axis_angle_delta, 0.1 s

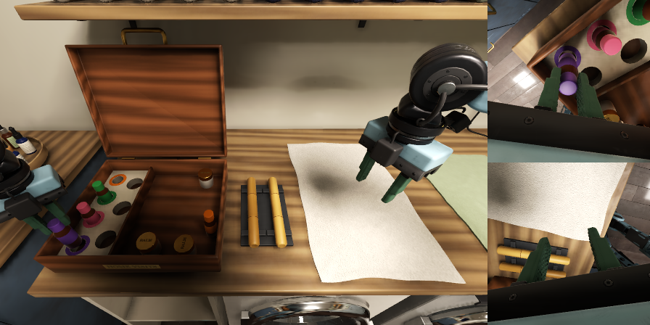R 421 -259 197, 0 0 -100, -90 -43 0, 50. L 385 393 119, 0 0 -100, 66 -75 0, 22. Base. Head 0 42. Camera 149 0 502, 74 0 -67, 0 -100 0

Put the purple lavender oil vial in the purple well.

left position: -0.1 -0.1 -0.3; rotation: 0.70 -0.01 -0.72 0.4; gripper: 0.0
base: 0.0 0.0 0.0
head: 0.0 -0.1
